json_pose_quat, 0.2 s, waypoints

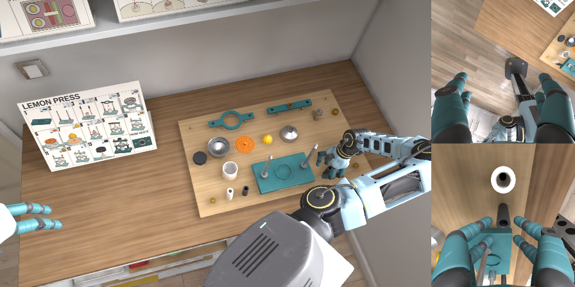R 155 -544 929, 8 15 -98, -87 49 1, 33, tips 18 -25 131, 19 25 131, -19 25 131, -19 -25 131. L 412 260 1467, 0 0 -100, 0 -100 0, 112, tips 19 66 131, 19 -66 131, -19 -66 131, -19 66 131. Base. Camera 98 81 2047, 33 -32 -89, -69 -72 0
{"right": {"position": [0.155, -0.544, 0.929], "rotation": [0.073, -0.503, 0.860, 0.047], "gripper": 0.033, "thumb": [0.018, -0.025, 0.131], "index": [0.019, 0.025, 0.131], "middle": [-0.019, 0.025, 0.131], "ring": [-0.019, -0.025, 0.131]}, "left": {"position": [0.412, 0.260, 1.467], "rotation": [0.000, -1.000, 0.000, 0.000], "gripper": 0.112, "thumb": [0.019, 0.066, 0.131], "index": [0.019, -0.066, 0.131], "middle": [-0.019, -0.066, 0.131], "ring": [-0.019, 0.066, 0.131]}, "base": [0.000, 0.000, 0.000]}

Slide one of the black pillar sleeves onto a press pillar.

{"right": {"position": [0.154, -0.544, 0.927], "rotation": [0.076, -0.503, 0.860, 0.043], "gripper": 0.029, "thumb": [0.019, -0.024, 0.131], "index": [0.019, 0.024, 0.131], "middle": [-0.019, 0.024, 0.131], "ring": [-0.019, -0.023, 0.131]}}
